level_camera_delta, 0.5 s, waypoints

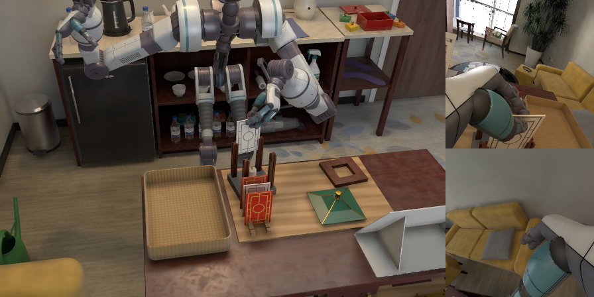R -557 759 1610, 45 58 -68, -89 29 -34, 119, tips 21 -14 152, 30 130 154, 6 130 155. L 117 941 1402, -69 65 -33, -39 5 92, 0, tips 21 -49 153, 34 -68 155, 9 -68 154. Base. Camera 2015, 1 61 79, 100 -1 0

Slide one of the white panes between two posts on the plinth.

R500500500t500500500 L500575500500500500500t501490496i499505497m500506497 B500500500
